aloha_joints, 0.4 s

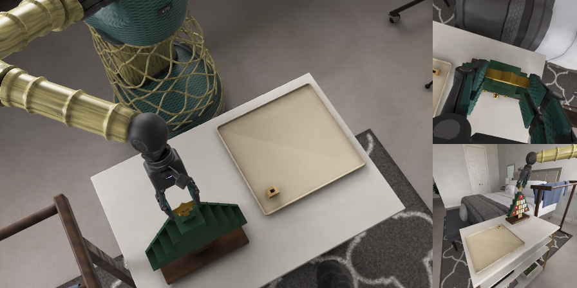R joints 142 47 44 95 -76 -67 48, 840 -378 386, 43 -8 -90, -19 -98 -1, 57. Torso joints 536. Base. Camera 1206 -472 1491, -36 21 -91, 62 78 -6
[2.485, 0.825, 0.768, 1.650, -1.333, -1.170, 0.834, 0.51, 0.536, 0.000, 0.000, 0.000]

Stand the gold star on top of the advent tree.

[2.464, 0.834, 0.773, 1.663, -1.354, -1.164, 0.848, 0.47, 0.537, 0.000, 0.000, 0.000]
